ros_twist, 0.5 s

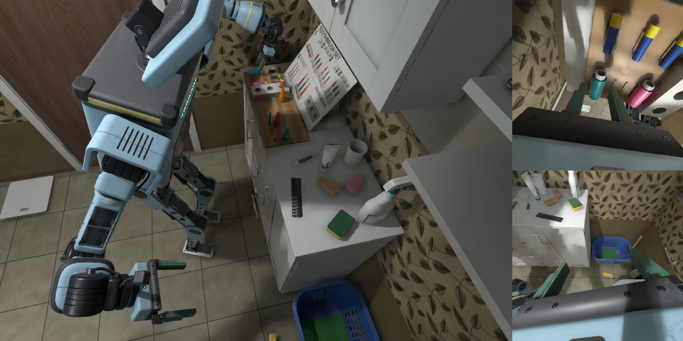R 240 -516 254, 75 26 -61, 47 -86 21, 110. L 288 619 63, -32 -11 -94, 33 -94 0, 40. Base. Camera 416 -622 974, -6 54 -84, 99 13 1

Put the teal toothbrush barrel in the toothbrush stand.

right_twist: {linear: {x: 0.000, y: 0.000, z: 0.000}, angular: {x: 0.00, y: 0.00, z: 0.00}}
right_gripper: {position: 0.110}
left_twist: {linear: {x: -0.014, y: -0.007, z: -0.062}, angular: {x: 0.00, y: 0.00, z: 0.01}}
left_gripper: {position: 0.040}
cmd_vel: {linear: {x: 0.000, y: 0.000}, angular: {z: 0.000}}
